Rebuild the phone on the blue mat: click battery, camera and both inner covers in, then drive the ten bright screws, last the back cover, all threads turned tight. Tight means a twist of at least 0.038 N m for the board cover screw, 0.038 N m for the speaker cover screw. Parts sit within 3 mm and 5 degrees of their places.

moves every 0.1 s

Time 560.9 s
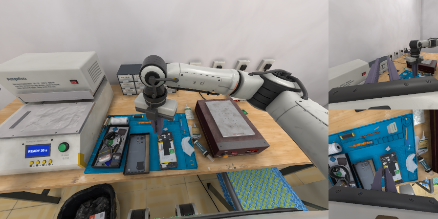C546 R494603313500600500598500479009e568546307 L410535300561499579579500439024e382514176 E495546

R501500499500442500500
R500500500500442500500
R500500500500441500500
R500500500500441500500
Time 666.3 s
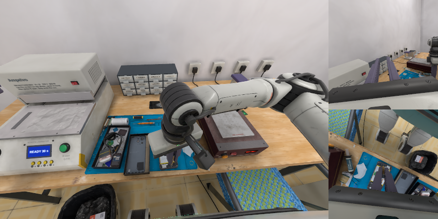C546 R508604285500600500412500453009e580546305 L410536300561499579579500439024e382515176 E495546

R500500499500445499500
R500502500500466500500
R501503500500493500500
R501502500500523500500
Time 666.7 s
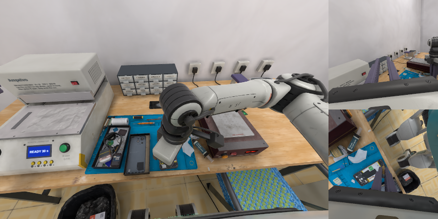C546 R507605285500600500446500416009e580546305 L410536300561499579579500439024e382515176 E495546

R501502500500547500500
R501502500500557500500
R501502500500559500500
R501502500500560500500
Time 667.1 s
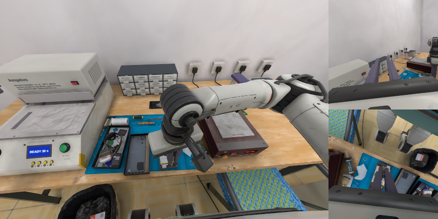C546 R508605285500600501402500478009e580547305 L410536300561499579579500439024e382515176 E495546

R501502500499560500500e501498500
R501502500499560500500
R501502500500560500500
R501502500500559500500
